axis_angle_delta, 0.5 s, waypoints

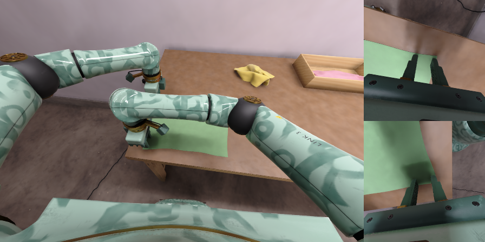R 365 148 24, -1 0 -100, -100 4 1, 29. L 573 142 24, -1 0 -100, 100 -3 -1, 29. Base. Camera 169 5 481, 54 3 -84, 6 -100 0

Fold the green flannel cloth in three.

right position: -0.1 0.1 -1.4; rotation: 0.23 0.36 0.90 0.4; gripper: 2.3
left position: 0.0 0.1 -1.4; rotation: 0.01 -0.20 0.98 1.0; gripper: 2.3
base: 0.0 0.0 0.0
